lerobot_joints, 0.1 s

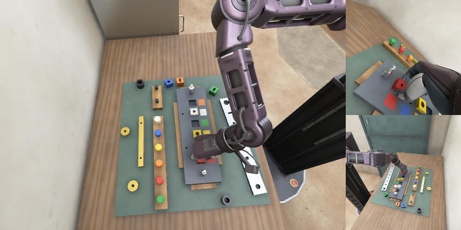R joints 96 25 -123 109 47 -74 120, 511 -78 49, 1 0 -100, 93 -36 1, 12, tips 13 23 104, 13 57 105, 6 38 53, -9 36 47, -18 35 43. Torso joints 699. Base. Camera 630 17 599, -16 -43 -89, -91 41 -3
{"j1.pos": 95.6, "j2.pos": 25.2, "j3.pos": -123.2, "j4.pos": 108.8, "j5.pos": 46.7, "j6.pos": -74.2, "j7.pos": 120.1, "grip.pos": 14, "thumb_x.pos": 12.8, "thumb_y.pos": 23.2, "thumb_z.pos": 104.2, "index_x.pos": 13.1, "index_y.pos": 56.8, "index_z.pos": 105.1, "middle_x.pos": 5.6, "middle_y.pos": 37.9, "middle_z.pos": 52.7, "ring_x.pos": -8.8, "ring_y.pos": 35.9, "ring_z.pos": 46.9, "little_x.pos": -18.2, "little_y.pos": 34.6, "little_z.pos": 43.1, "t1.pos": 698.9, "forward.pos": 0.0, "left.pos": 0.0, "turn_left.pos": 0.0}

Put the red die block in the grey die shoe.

{"j1.pos": 94.9, "j2.pos": 25.0, "j3.pos": -123.2, "j4.pos": 108.1, "j5.pos": 46.3, "j6.pos": -73.9, "j7.pos": 120.2, "grip.pos": 0, "thumb_x.pos": 14.7, "thumb_y.pos": 35.2, "thumb_z.pos": 101.2, "index_x.pos": 14.6, "index_y.pos": 44.8, "index_z.pos": 101.7, "middle_x.pos": 5.7, "middle_y.pos": 37.9, "middle_z.pos": 52.7, "ring_x.pos": -9.0, "ring_y.pos": 36.1, "ring_z.pos": 46.5, "little_x.pos": -17.7, "little_y.pos": 34.1, "little_z.pos": 43.6, "t1.pos": 698.9, "forward.pos": -0.2, "left.pos": -0.1, "turn_left.pos": 0.0}
